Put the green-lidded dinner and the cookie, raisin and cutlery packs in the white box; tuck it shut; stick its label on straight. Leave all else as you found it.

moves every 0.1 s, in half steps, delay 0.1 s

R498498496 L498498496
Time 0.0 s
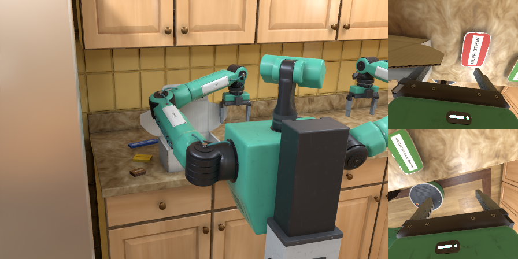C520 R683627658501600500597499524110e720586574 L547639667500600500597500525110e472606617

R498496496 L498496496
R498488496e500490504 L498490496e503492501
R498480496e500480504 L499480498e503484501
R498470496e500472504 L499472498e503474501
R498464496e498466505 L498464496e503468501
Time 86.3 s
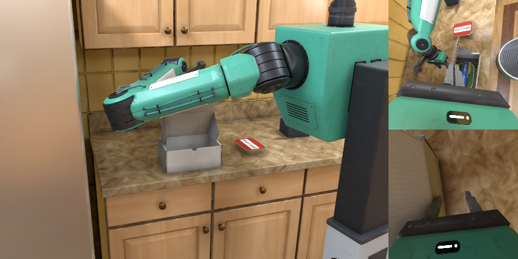C520 R494657669464593488470500595060e599575651 L503607632536572559526553419002e454579512

L507508488531498509505
L507510488536498509500
L507510488538498510500
L506512488538498510500
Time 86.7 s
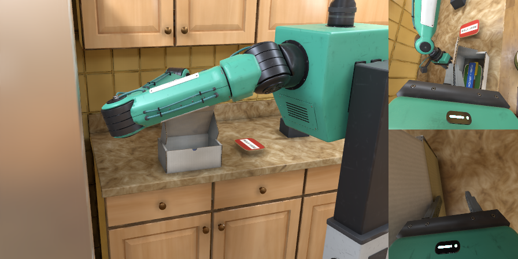C520 R494657669464593488470500595060e598575651 L504609629531559574521572434003e455581501

L506512490538498510505
L505514493538498510500
L505514493541498511500
L505514496541498511505
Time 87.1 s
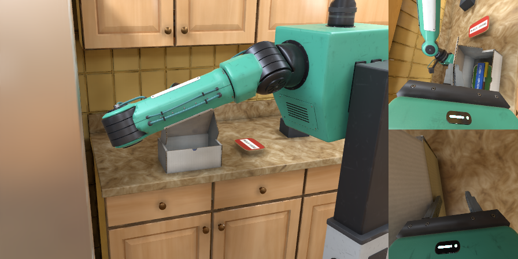C520 R494657669464593489470500595060e598575651 L505612627527540587514588455003e459586491

L505514497541498511500
L504516498540500510500
L504516498540500510505
L503516501541500511500
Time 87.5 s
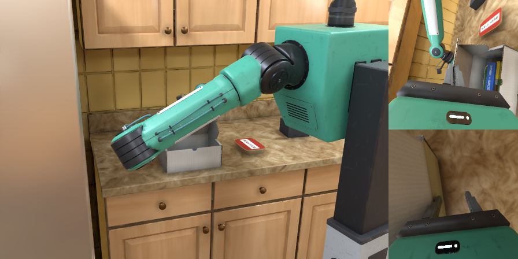C520 R494657669464593488470500595060e598575651 L505616626524518595506598480003e467599484

L503516501539498512500
L501516502539498512500
L501516502541498511500
L500516504541498511500
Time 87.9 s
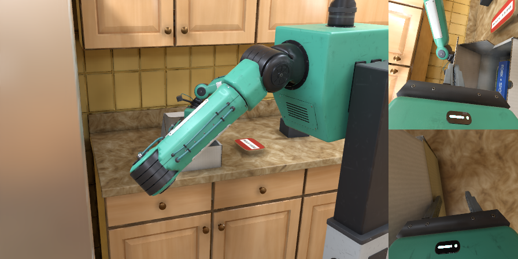C520 R494657669464593488470500595060e598575650 L506620626524494597497600506004e480614480

L498516505541498511500
L499516507539498512500
L499516507539498512500
L497514508536498509517
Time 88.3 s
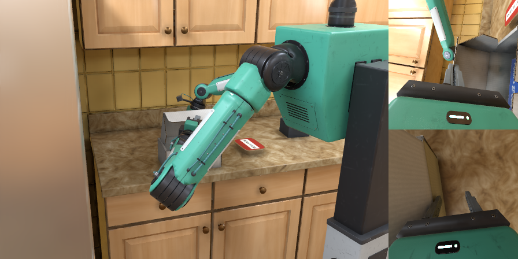C520 R494657669464593488470500595060e598575650 L505624627526471592489594533003e491625484

L497518508e519524531
L499524507502498499522e503506516
L500524504483496493500e500498496
L501520502472490487500e507500481
